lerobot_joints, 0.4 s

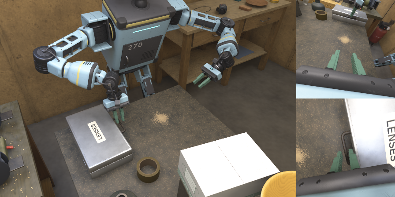R joints 116 69 -108 122 70 -68 58, 453 -326 95, 26 0 -97, 0 -100 0, 20. L joints 90 58 -82 104 -46 46 -74, 470 139 147, 0 -88 -47, -100 0 0, 34. Torso joints 438. Base. Camera 1237 -621 930, -66 38 -65, 50 86 0
{"right_j1.pos": 116.2, "right_j2.pos": 68.6, "right_j3.pos": -108.2, "right_j4.pos": 122.5, "right_j5.pos": 69.6, "right_j6.pos": -68.4, "right_j7.pos": 58.4, "right_grip.pos": 18, "left_j1.pos": 90.2, "left_j2.pos": 58.4, "left_j3.pos": -82.5, "left_j4.pos": 104.0, "left_j5.pos": -45.5, "left_j6.pos": 46.0, "left_j7.pos": -73.7, "left_grip.pos": 31, "t1.pos": 437.9, "forward.pos": 0.0, "left.pos": 0.0, "turn_left.pos": 0.0}

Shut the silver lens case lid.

{"right_j1.pos": 118.1, "right_j2.pos": 69.9, "right_j3.pos": -106.4, "right_j4.pos": 124.3, "right_j5.pos": 72.0, "right_j6.pos": -71.3, "right_j7.pos": 57.8, "right_grip.pos": 18, "left_j1.pos": 90.2, "left_j2.pos": 58.4, "left_j3.pos": -82.5, "left_j4.pos": 104.0, "left_j5.pos": -45.5, "left_j6.pos": 46.0, "left_j7.pos": -73.7, "left_grip.pos": 31, "t1.pos": 437.9, "forward.pos": 0.0, "left.pos": 0.1, "turn_left.pos": 0.0}
